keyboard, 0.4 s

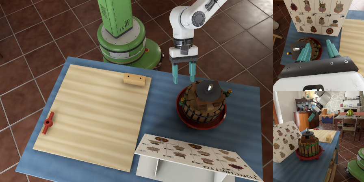R 143 709 426, 6 77 -63, -100 0 -9, 53. Base. Camera 1014, -5 88 47, 100 5 0

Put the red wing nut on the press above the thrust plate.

> a98 f2 s15 k2 e5
